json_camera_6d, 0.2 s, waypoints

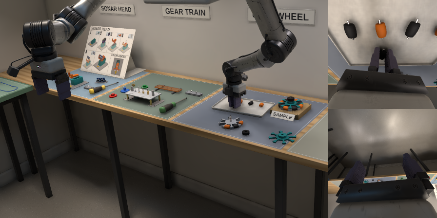R -325 -50 1215, 11 91 39, -78 -16 60, 94. L 323 -23 1883, 11 91 39, 66 23 -72, 17. Base. Camera 1600, -11 -91 -39
{"right": {"position": [-0.325, -0.050, 1.215], "rotation": [-0.614, 0.374, -0.695, -0.781, -0.165, 0.602], "gripper": 0.094}, "left": {"position": [0.323, -0.023, 1.883], "rotation": [0.743, -0.338, 0.577, 0.660, 0.230, -0.715], "gripper": 0.017}, "base": [0.000, 0.000, 0.000]}

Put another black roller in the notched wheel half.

{"right": {"position": [-0.325, -0.050, 1.215], "rotation": [-0.614, 0.374, -0.695, -0.781, -0.165, 0.602], "gripper": 0.094}, "left": {"position": [0.323, -0.025, 1.882], "rotation": [0.744, -0.338, 0.577, 0.659, 0.230, -0.716], "gripper": 0.012}, "base": [0.000, 0.000, 0.000]}
